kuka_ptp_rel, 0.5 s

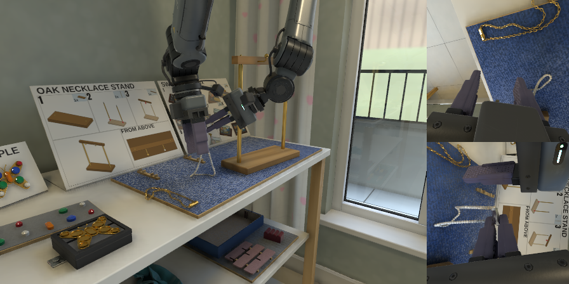R joints -49 -1 -32 68 36 38 101, 51 -87 960, 87 4 -50, 50 1 87, 9. L joints -14 12 -63 84 0 -77 99, 58 14 923, -18 10 -98, 55 -81 -19, 54. Torso joints 782. Base. Camera -101 678 1108, 17 -96 -24, -98 -18 0

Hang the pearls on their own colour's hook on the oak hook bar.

R: PTP_REL {A1 -6.24, A2 12.93, A3 -10.30, A4 22.84, A5 1.04, A6 -2.56, A7 -7.94}
R: GRIP(0.0)
L: PTP_REL {A1 5.67, A2 5.71, A3 -8.19, A4 -0.72, A5 -7.43, A6 6.48, A7 -4.86}
